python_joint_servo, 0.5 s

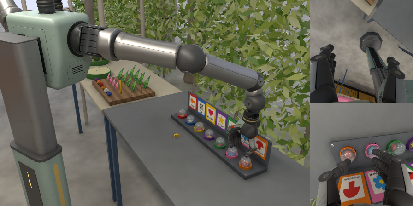R joints 71 80 -102 53 -63 24 7, 368 -717 88, 7 14 -99, 50 85 16, 53, tips 0 -36 145, 23 34 147, 0 35 146, -23 34 147. L joints 165 58 -120 143 -83 51 -101, 299 261 460, -1 -1 -100, 1 -100 1, 126, tips 0 76 145, 23 -74 147, 0 -74 147, -23 -74 147. Torso joints 846. Base. Camera -659 -998 780, 74 52 -43, 57 -82 -2
right.servo_j([1.244, 1.399, -1.773, 0.919, -1.099, 0.419, 0.119])
right.gripper.move(0.053)
right.move_thumb(0.000, -0.036, 0.145)
right.move_index(0.023, 0.034, 0.147)
right.move_middle(0.000, 0.035, 0.146)
right.move_ring(-0.023, 0.034, 0.147)
left.servo_j([2.872, 1.012, -2.090, 2.504, -1.454, 0.884, -1.764])
left.gripper.move(0.126)
left.move_thumb(0.000, 0.076, 0.145)
left.move_index(0.023, -0.074, 0.147)
left.move_middle(0.000, -0.074, 0.147)
left.move_ring(-0.023, -0.074, 0.147)
torso.move(0.846)
base.move(0.000, 0.000, 0.000)

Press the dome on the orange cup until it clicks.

right.servo_j([1.173, 1.354, -1.786, 0.865, -1.026, 0.467, 0.137])
right.gripper.move(0.054)
right.move_thumb(0.000, -0.037, 0.145)
right.move_middle(0.000, 0.034, 0.147)
left.servo_j([2.867, 1.001, -2.087, 2.499, -1.446, 0.885, -1.757])
